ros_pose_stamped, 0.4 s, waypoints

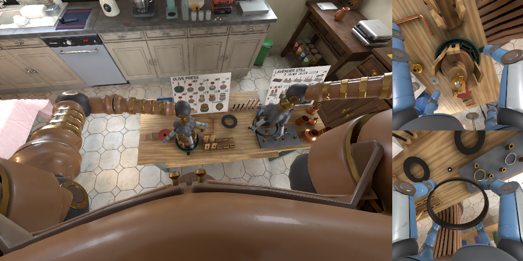R 421 -463 1022, 0 0 -100, -96 -27 0, 140, tips 0 -79 179, 79 0 179, 0 80 179, -80 0 179. L 450 18 939, 0 0 -100, -95 -30 0, 158, tips 0 91 179, 145 0 158, 0 -86 179, -146 0 158. Base. Camera 97 -10 1743, 42 -4 -91, -11 -99 0
right_pose: {position: {x: 0.4212, y: -0.4633, z: 1.0215}, orientation: {x: 0.797, y: -0.604, z: 0.000, w: 0.000}}
right_gripper: {position: 0.1401}
right_thumb: {thumb_x: 0.0000, thumb_y: -0.0793, thumb_z: 0.1792}
right_index: {index_x: 0.0795, index_y: 0.0002, index_z: 0.1788}
right_middle: {middle_x: 0.0002, middle_y: 0.0805, middle_z: 0.1791}
right_ring: {ring_x: -0.0800, ring_y: -0.0001, ring_z: 0.1790}
left_pose: {position: {x: 0.4498, y: 0.0175, z: 0.9386}, orientation: {x: -0.807, y: 0.590, z: 0.002, w: 0.001}}
left_gripper: {position: 0.1580}
left_thumb: {thumb_x: 0.0000, thumb_y: 0.0914, thumb_z: 0.1793}
left_index: {index_x: 0.1452, index_y: 0.0000, index_z: 0.1583}
left_middle: {middle_x: 0.0000, middle_y: -0.0862, middle_z: 0.1792}
left_ring: {ring_x: -0.1457, ring_y: -0.0002, ring_z: 0.1579}
base: {forward: 0.0000, left: 0.0000, turn_left: 0.000}

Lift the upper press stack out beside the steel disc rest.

right_pose: {position: {x: 0.4210, y: -0.4638, z: 1.0222}, orientation: {x: 0.797, y: -0.604, z: 0.002, w: 0.000}}
right_gripper: {position: 0.1253}
right_thumb: {thumb_x: -0.0010, thumb_y: -0.0622, thumb_z: 0.1778}
right_index: {index_x: 0.0465, index_y: 0.0034, index_z: 0.1748}
right_middle: {middle_x: -0.0008, middle_y: 0.0444, middle_z: 0.1751}
right_ring: {ring_x: -0.0421, ring_y: 0.0039, ring_z: 0.1740}
left_pose: {position: {x: 0.4496, y: 0.0181, z: 0.8889}, orientation: {x: -0.806, y: 0.592, z: 0.000, w: -0.001}}
left_gripper: {position: 0.1295}
left_thumb: {thumb_x: 0.0000, thumb_y: 0.0783, thumb_z: 0.1793}
left_index: {index_x: 0.1461, index_y: 0.0000, index_z: 0.1577}
left_middle: {middle_x: 0.0000, middle_y: -0.0683, middle_z: 0.1792}
left_ring: {ring_x: -0.1461, ring_y: -0.0002, ring_z: 0.1577}
base: {forward: -0.0002, left: 0.0000, turn_left: 0.000}
